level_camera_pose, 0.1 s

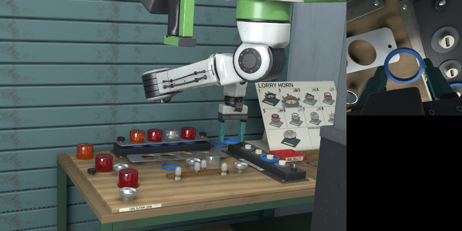R 230 420 1715, 0 100 0, 96 0 26, 65. Base. Camera 511, 1 20 98, 100 -5 0
R557605679500600500596500526065 B500500500

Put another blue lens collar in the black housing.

R568605685500600500594500535059
